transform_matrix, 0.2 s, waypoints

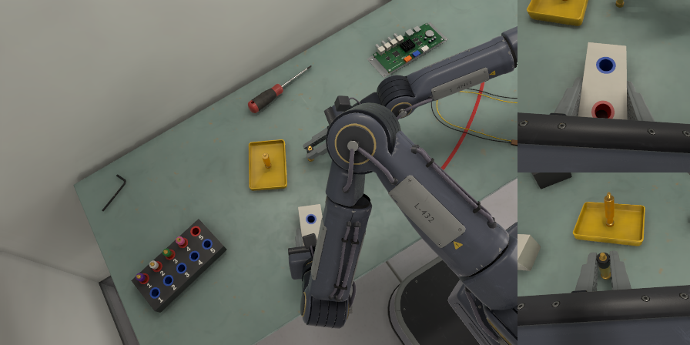R 548 273 49, 22 81 -55, 96 -26 0, 15. L 388 372 20, 70 -32 -63, -42 -91 0, 50. Camera 157 481 966, 41 -8 -91, -50 -86 -15
right matrix: 0.142 0.965 0.221 0.548 0.527 -0.263 0.808 0.273 0.838 0.002 -0.546 0.049; gripper: 0.015
left matrix: 0.577 -0.415 0.704 0.388 -0.263 -0.910 -0.322 0.372 0.774 0.001 -0.634 0.020; gripper: 0.050

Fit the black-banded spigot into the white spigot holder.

right matrix: 0.148 0.962 0.228 0.540 0.533 -0.272 0.802 0.278 0.833 0.003 -0.553 0.109; gripper: 0.000
left matrix: 0.574 -0.425 0.700 0.406 -0.267 -0.905 -0.331 0.362 0.774 0.003 -0.633 0.070; gripper: 0.040
